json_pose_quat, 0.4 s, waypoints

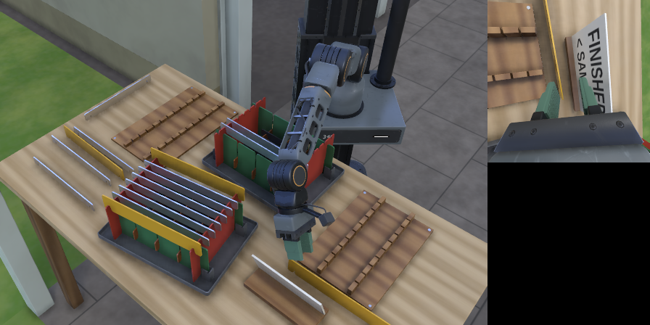R 709 -195 907, 53 18 -83, 73 -60 34, 36. Base. Camera 1446 -340 1952, -70 1 -71, 1 100 0
{"arm": {"position": [0.709, -0.195, 0.907], "rotation": [0.047, 0.847, 0.444, 0.288], "gripper": 0.036}, "base": [0.000, 0.000, 0.000]}

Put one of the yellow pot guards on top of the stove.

{"arm": {"position": [0.778, -0.108, 0.867], "rotation": [0.049, 0.846, 0.444, 0.292], "gripper": 0.022}}
